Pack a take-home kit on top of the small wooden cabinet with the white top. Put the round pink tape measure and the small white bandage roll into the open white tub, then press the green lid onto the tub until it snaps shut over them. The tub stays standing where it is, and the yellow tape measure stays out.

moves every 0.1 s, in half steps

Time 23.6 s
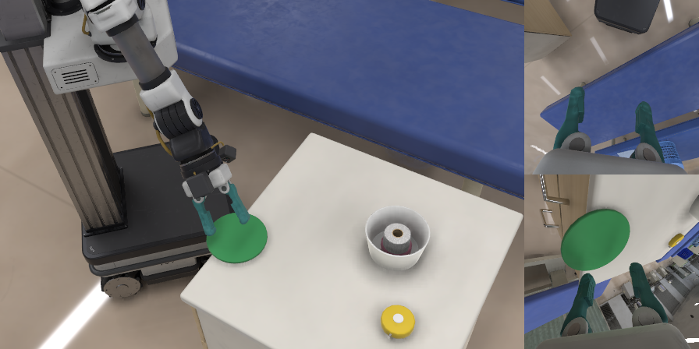C549 R477711406536573442591459504050e425607463 L498687564500600500478500598072e432598585

R483500520492518469500e457516482
R482498521492518469500e476512488
R481498523492520467500e489512488
R482500521492520467500e499514486
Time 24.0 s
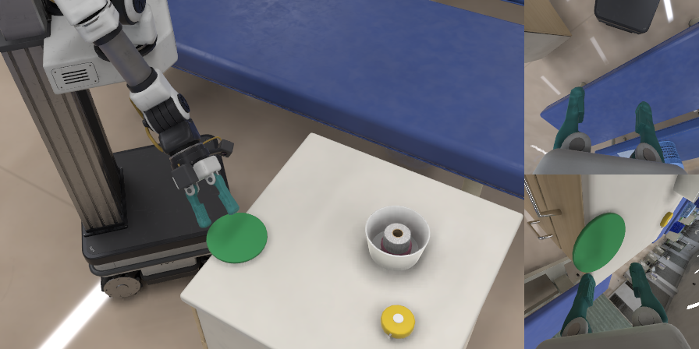C549 R473710411542560432579439494050e419609461 L498687564500600500478500598072e432598585

R483502520493516468500e497518482
R484504518496510468500e491522479
R486506517499502465500e484526476
R488508514501496464500e481528476
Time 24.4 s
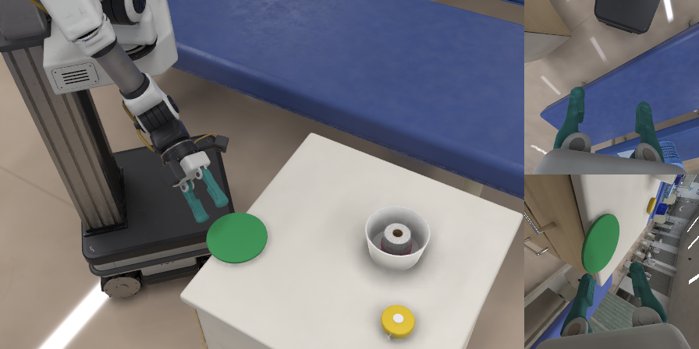C549 R470711414549547427561421490050e417613457 L498687564500600500478500598072e432598585

R490506512503494463500e481530476
R491506513504494464500e483532477
R491506513503492466500e487536476
R492506512501492464500e491538474
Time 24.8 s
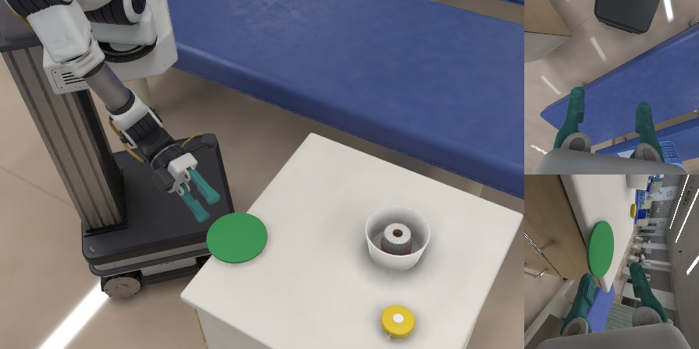C549 R468712417563534430538408490050e414619452 L498687564500600500478500598072e432598585

R492506512501494464500e494542474
R492508512503494466500e499546473
R495520509496496468500e506564465
R497532503491498471500e513582461
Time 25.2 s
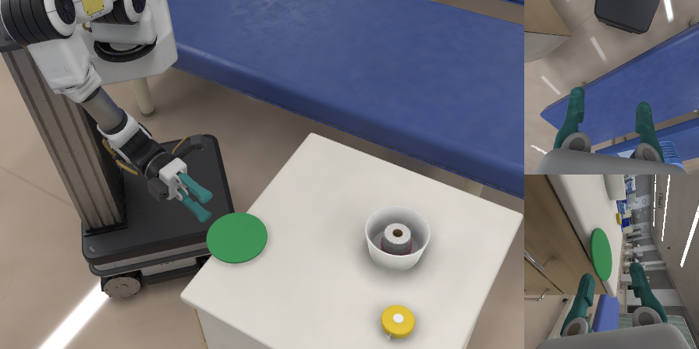C549 R467715419573516433514401491050e413630446 L498687564500600500478500598072e432598585

R502536501490498478500e520576467
R503530500490500487500e517556477
R502516501
hold
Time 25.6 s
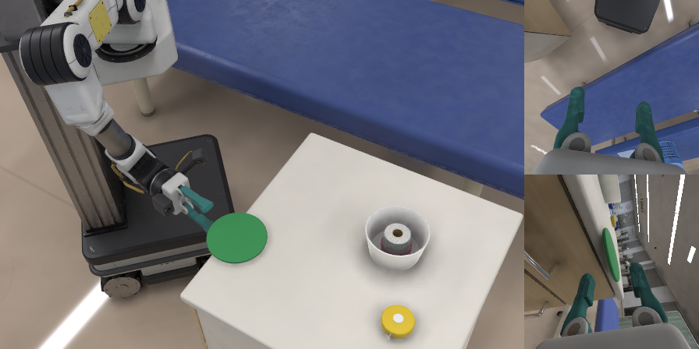C549 R467722419574504433503400497050e416642441 L498687564500600500478500598072e432597585

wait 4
R500498500
hold
hold
hold
